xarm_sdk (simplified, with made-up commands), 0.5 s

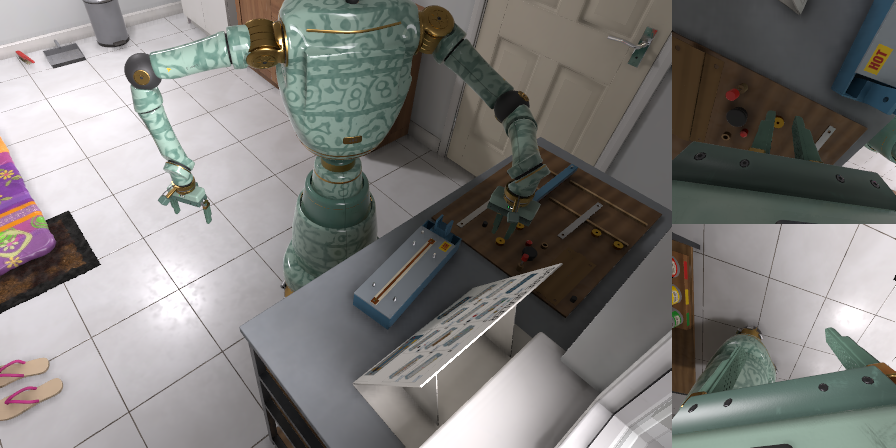R 103 -523 682, 0 0 -100, -56 -83 0, 110. L 562 302 902, 0 0 -100, -76 -64 0, 25. Base. Camera 1238 -353 1798, -65 19 -73, 24 97 3
right.set_servo_cartesian([102.5, -523.1, 682.2, -179.9, -0.2, -34.1])
right.set_gripper_position(850)
left.set_servo_cartesian([561.9, 301.9, 902.4, -179.9, -0.1, -49.9])
left.set_gripper_position(192)
base.move(0.0, 0.0, 0.0)

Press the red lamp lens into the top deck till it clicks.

right.set_servo_cartesian([102.4, -523.2, 682.2, -180.0, -0.2, -34.1])
left.set_servo_cartesian([555.9, 415.4, 865.8, -179.8, 0.3, -48.2])
